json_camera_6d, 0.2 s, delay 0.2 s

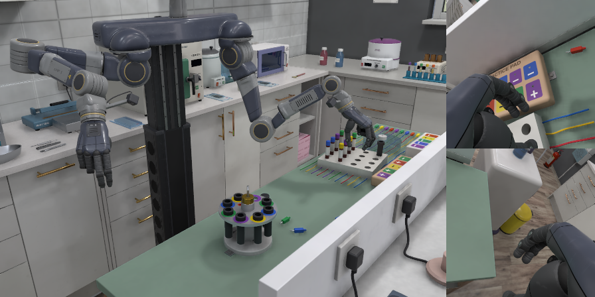R -291 70 994, 3 93 38, 23 36 -90, 45, tips 15 17 124, 24 77 125, 7 77 126, -10 40 66, -21 39 60. L 485 -13 1443, 2 93 37, -87 -16 46, 37, tips 15 -21 124, 24 -72 126, 6 -73 125, -10 -40 66, -21 -39 60. Base. Camera 677, -2 -93 -38
{"right": {"position": [-0.291, 0.070, 0.994], "rotation": [0.973, -0.111, 0.204, 0.231, 0.361, -0.904], "gripper": 0.045, "thumb": [0.015, 0.017, 0.124], "index": [0.024, 0.077, 0.125], "middle": [0.007, 0.077, 0.126], "ring": [-0.010, 0.040, 0.066], "little": [-0.021, 0.039, 0.060]}, "left": {"position": [0.485, -0.013, 1.443], "rotation": [-0.484, 0.335, -0.808, -0.875, -0.163, 0.456], "gripper": 0.037, "thumb": [0.015, -0.021, 0.124], "index": [0.024, -0.072, 0.126], "middle": [0.006, -0.073, 0.125], "ring": [-0.010, -0.040, 0.066], "little": [-0.021, -0.039, 0.060]}, "base": [0.000, 0.000, 0.000]}

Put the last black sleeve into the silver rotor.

{"right": {"position": [-0.291, 0.070, 0.994], "rotation": [0.973, -0.109, 0.205, 0.231, 0.360, -0.904], "gripper": 0.046, "thumb": [0.015, 0.017, 0.124], "index": [0.024, 0.077, 0.125], "middle": [0.007, 0.077, 0.126], "ring": [-0.010, 0.040, 0.066], "little": [-0.021, 0.039, 0.060]}, "left": {"position": [0.559, -0.039, 1.509], "rotation": [-0.483, 0.338, -0.808, -0.875, -0.159, 0.457], "gripper": 0.037, "thumb": [0.015, -0.021, 0.124], "index": [0.024, -0.072, 0.126], "middle": [0.006, -0.073, 0.125], "ring": [-0.010, -0.040, 0.065], "little": [-0.021, -0.039, 0.060]}, "base": [0.000, 0.000, 0.000]}
